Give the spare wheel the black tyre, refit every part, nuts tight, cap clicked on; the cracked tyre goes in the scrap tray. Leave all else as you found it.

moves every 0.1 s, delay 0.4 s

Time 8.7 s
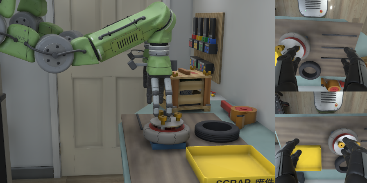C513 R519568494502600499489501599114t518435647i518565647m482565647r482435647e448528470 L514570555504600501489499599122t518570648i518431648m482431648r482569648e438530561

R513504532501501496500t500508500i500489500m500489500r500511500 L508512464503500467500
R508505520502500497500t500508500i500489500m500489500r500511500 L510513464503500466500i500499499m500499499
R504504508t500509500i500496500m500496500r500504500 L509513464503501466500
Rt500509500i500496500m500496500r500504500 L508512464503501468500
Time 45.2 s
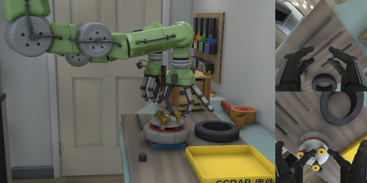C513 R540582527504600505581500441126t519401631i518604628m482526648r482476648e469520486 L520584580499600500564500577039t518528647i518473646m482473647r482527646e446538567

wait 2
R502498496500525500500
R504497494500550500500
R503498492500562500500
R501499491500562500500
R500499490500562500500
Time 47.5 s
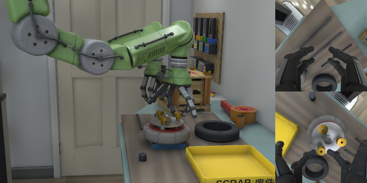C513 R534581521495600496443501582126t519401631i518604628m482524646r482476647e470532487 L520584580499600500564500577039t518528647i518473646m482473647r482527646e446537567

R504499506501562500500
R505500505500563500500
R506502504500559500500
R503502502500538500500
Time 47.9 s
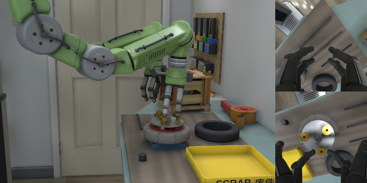C513 R533582525494600501528501596126t519401631i518604628m482524646r482476647e471536487 L520584580499600500564500577039t518528647i518473646m482473647r482527646e446537567

hold
Rr500499500
Rr500497500
Rm500492500
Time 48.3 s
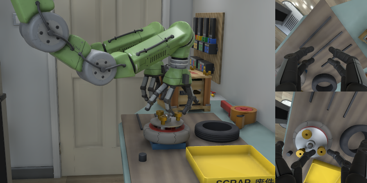C513 R535582528497600506592500539126t519401631i518604628m482524646r482476647e472540488 L520584580499600500564500577039t518528647i518473646m482473647r482527646e446537567

R499499499r500507501
Rm500492500
Rm500492500r500506501
R499499499500501500500m500491499
Rm500490499r500503500
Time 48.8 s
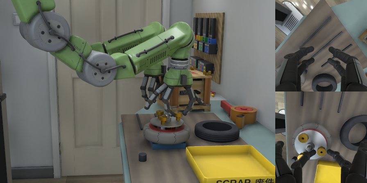C513 R536582528498600506596500528126t519401631i518604628m482523646r482477646e472540488 L520584580499600500564500577039t518528647i518473646m482473647r482527646e446537567

R498500499m500488497
Rm500486495
Rm500486495
hold
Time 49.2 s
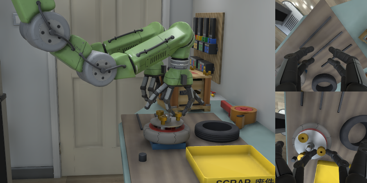C513 R536582528498600506596500527126t519401631i518604628m482519648r482481648e472540488 L520584580499600500564500577039t518528647i518473646m482473647r482527646e446537567

Rm500486495
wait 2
R495500497500475500500
R492500496500450500500
R491500494501439500500
R492500492500437500500
R493500491500437500500
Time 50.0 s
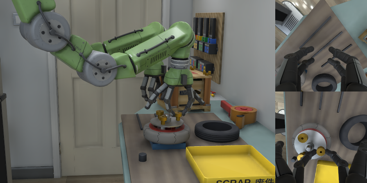C513 R536582528498600506596500527126t519401631i518604628m482517648r482480649e472540488 L520584580499600500564500577039t518528647i518473646m482473647r482527646e446537567

R495500490500437500500
R498500489500437500500
R500500489499437500500
R502500489499437500500
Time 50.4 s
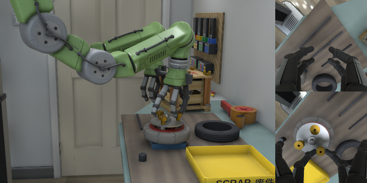C513 R534582526495600503550500587126t519401631i518604628m482516648r482479649e471538487 L520584580499600500564500577039t518528647i518473646m482473647r482527646e446537567

R504500490499437500500
R506500491500437500500
R507500493500437500500
R508500495500438500500
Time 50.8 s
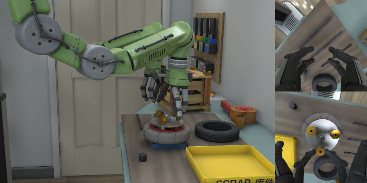C513 R533582523494600498463500593126t519401631i518604628m482516648r482479649e471535487 L520584580499600500564500577039t518528647i518473646m482473647r482527646e446537567

R508500497500438499500
R509500500500438499500
R509499502500437499500
R507499504500437500500e500490500 Le501501500
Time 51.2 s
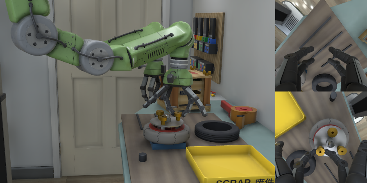C513 R535582520498600494404500529126t519401631i518604628m482516647r482479649e470532487 L520584580499600500564500577039t518528647i518473646m482473647r482527646e446537567

R506499505500438500500
R505500507500438499500
R502500508501437499500
R500499509501437500500
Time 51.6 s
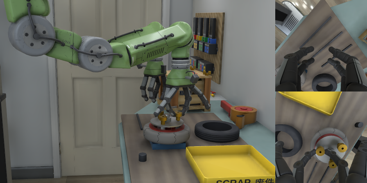C513 R539582520504600494418500443126t519401631i518604628m482515647r482479649e470529486 L520584580500600500564500577039t518528647i518473646m482473647r482527646e446537567

R498499509500438500500
R496499509500438500500
R494499508501442500500
R495499505501462500500
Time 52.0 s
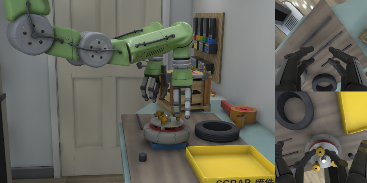C513 R541582523507600499493500400126t519401631i518604628m482515647r482478649e470526486 L520584580499600500564500577039t518528647i518473646m482473647r482527646e446537567

R496499502
R497500500500498500500
hold
Rm500509500r500494498
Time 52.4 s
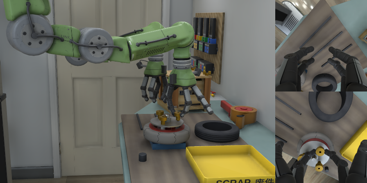C513 R541582526505600504572500431126t519401631i518604628m482515647r482478649e470523486 L520584580499600500564500577039t518528647i518473646m482473647r482527646e446537567

Rm500508499
R498499500r500494498
Rm500507500r500498499
Rm500503500r500501499
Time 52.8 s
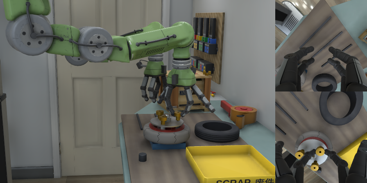C513 R540582527504600505581500441126t519401631i518604628m482515647r482478649e470523486 L520584580499600500564500577039t518528647i518473646m482473647r482527646e446537567

Rr500503500
hold
hold
hold
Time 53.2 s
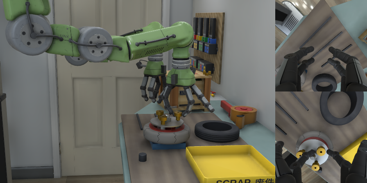C513 R540582527504600505581500441126t519401631i518604628m482524647r482473647e470523486 L520584580499600500564500577039t518528647i518473646m482473647r482527646e446537567

hold
R501498497500525500500
R503497494500550500500
R503498492500562500500
R502499491500562499500
R499499491500562500500
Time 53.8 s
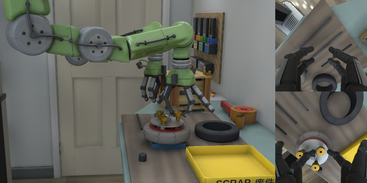C513 R540582527504600505579500439126t519401631i518604628m482525647r482476647e470523486 L520584580499600500564500577039t518528647i518473646m482473647r482527646e446537567

R498499491500562500500
R496499491499563500500
R495500492499563500500
R493499493500562500500
